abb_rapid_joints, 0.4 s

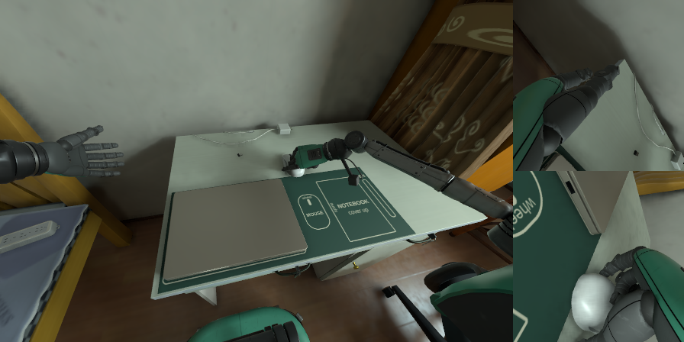R joints 50 66 -49 93 106 -47 -94, 570 -284 765, 50 1 -86, 2 100 2, 58, tips 14 -3 124, 15 96 125, 6 44 74, -10 40 66, -21 39 60. L joints 23 55 -4 119 66 -60 114, 567 218 941, 41 -88 -25, -60 -47 65, 34, tips 69 -88 87, 32 -133 108, 6 -141 114, -21 -133 109, -46 -112 94. Torso joints 178. Base. Head -13 36. Camera 175 -19 1221, 65 -18 -73, -22 -97 5
T_ROB_R: MoveAbsJ [49.6,66.0,-49.0,92.8,106.0,-46.5,-94.2], vmax, fine, tool0;
T_ROB_R: g_MoveTo 58.0;
T_ROB_R: Set_thumb [14.5,-3.0,124.3];
T_ROB_R: Set_index [15.3,96.1,125.4];
T_ROB_R: Set_middle [6.3,43.8,74.3];
T_ROB_R: Set_ring [-10.1,40.0,66.3];
T_ROB_R: Set_little [-21.5,38.8,59.6];
T_ROB_L: MoveAbsJ [23.2,55.2,-4.0,119.2,65.5,-59.5,114.3], vmax, fine, tool0;
T_ROB_L: g_MoveTo 33.9;
T_ROB_L: Set_thumb [68.8,-87.9,86.9];
T_ROB_L: Set_index [32.4,-132.9,107.9];
T_ROB_L: Set_middle [6.1,-140.8,113.8];
T_ROB_L: Set_ring [-20.9,-133.0,109.0];
T_ROB_L: Set_little [-45.9,-112.0,94.2];
Set_torso [178.3];
Set_base [0.0,0.0,0.0];
Set_head [-12.9,35.6];

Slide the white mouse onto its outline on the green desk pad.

T_ROB_R: MoveAbsJ [49.4,66.0,-48.9,92.7,106.3,-46.6,-94.4], vmax, fine, tool0;
T_ROB_R: g_MoveTo 51.2;
T_ROB_R: Set_thumb [14.7,2.0,124.3];
T_ROB_R: Set_index [14.3,91.1,125.4];
T_ROB_R: Set_middle [6.3,44.0,74.3];
T_ROB_R: Set_ring [-10.1,39.9,66.4];
T_ROB_R: Set_little [-20.9,38.7,59.2];
T_ROB_L: Set_thumb [68.9,-88.0,87.0];
T_ROB_L: Set_index [32.7,-134.4,106.4];
T_ROB_L: Set_ring [-21.2,-132.2,108.9];
T_ROB_L: Set_little [-45.8,-111.1,94.3];
Set_base [0.1,-0.1,0.0];
